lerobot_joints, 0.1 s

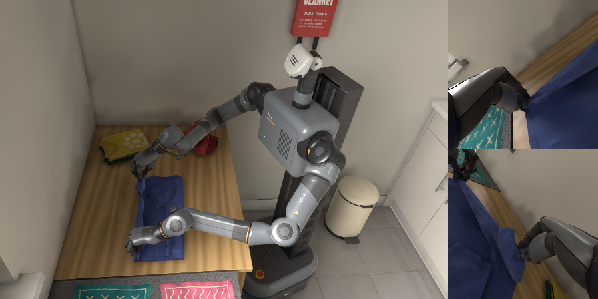R joints 18 41 -28 113 12 -66 35, 623 -218 108, 25 -10 -96, 96 14 23, 0, tips 15 37 124, 24 48 124, 6 51 125, -13 47 121. L joints 45 32 -52 78 24 -39 40, 733 70 52, 26 -11 -96, -90 34 -28, 0, tips 16 -40 124, 24 -52 125, 6 -52 125, -13 -48 121. Torso joints 578. Base. Camera 861 822 1156, -39 -65 -65, -88 46 8
{"right_j1.pos": 18.1, "right_j2.pos": 41.1, "right_j3.pos": -27.6, "right_j4.pos": 112.9, "right_j5.pos": 12.2, "right_j6.pos": -65.8, "right_j7.pos": 35.0, "right_grip.pos": 0, "right_thumb_x.pos": 14.9, "right_thumb_y.pos": 37.3, "right_thumb_z.pos": 124.3, "right_index_x.pos": 23.6, "right_index_y.pos": 48.4, "right_index_z.pos": 124.3, "right_middle_x.pos": 5.6, "right_middle_y.pos": 51.1, "right_middle_z.pos": 125.0, "right_ring_x.pos": -12.6, "right_ring_y.pos": 47.5, "right_ring_z.pos": 121.2, "left_j1.pos": 44.8, "left_j2.pos": 32.2, "left_j3.pos": -52.5, "left_j4.pos": 78.0, "left_j5.pos": 23.7, "left_j6.pos": -38.9, "left_j7.pos": 40.4, "left_grip.pos": 0, "left_thumb_x.pos": 15.9, "left_thumb_y.pos": -40.1, "left_thumb_z.pos": 124.2, "left_index_x.pos": 23.9, "left_index_y.pos": -52.5, "left_index_z.pos": 125.5, "left_middle_x.pos": 5.6, "left_middle_y.pos": -52.5, "left_middle_z.pos": 124.7, "left_ring_x.pos": -12.6, "left_ring_y.pos": -47.8, "left_ring_z.pos": 120.8, "t1.pos": 578.1, "forward.pos": 0.0, "left.pos": 0.0, "turn_left.pos": 0.0}

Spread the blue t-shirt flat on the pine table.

{"right_j1.pos": 14.4, "right_j2.pos": 40.9, "right_j3.pos": -28.3, "right_j4.pos": 116.7, "right_j5.pos": 7.4, "right_j6.pos": -65.6, "right_j7.pos": 36.8, "right_grip.pos": 0, "right_thumb_x.pos": 21.6, "right_thumb_y.pos": 74.4, "right_thumb_z.pos": 105.8, "right_index_x.pos": 21.7, "right_index_y.pos": 29.0, "right_index_z.pos": 114.2, "right_middle_x.pos": 5.6, "right_middle_y.pos": 40.2, "right_middle_z.pos": 119.5, "right_ring_x.pos": -13.1, "right_ring_y.pos": 47.4, "right_ring_z.pos": 121.2, "left_j1.pos": 42.5, "left_j2.pos": 32.7, "left_j3.pos": -51.6, "left_j4.pos": 79.7, "left_j5.pos": 20.2, "left_j6.pos": -37.6, "left_j7.pos": 41.9, "left_grip.pos": 0, "left_thumb_x.pos": 22.2, "left_thumb_y.pos": -76.2, "left_thumb_z.pos": 105.7, "left_index_x.pos": 21.9, "left_index_y.pos": -30.0, "left_index_z.pos": 114.4, "left_middle_x.pos": 5.6, "left_middle_y.pos": -42.0, "left_middle_z.pos": 118.9, "left_ring_x.pos": -13.1, "left_ring_y.pos": -48.3, "left_ring_z.pos": 120.8, "t1.pos": 578.1, "forward.pos": 0.0, "left.pos": 0.0, "turn_left.pos": 0.0}
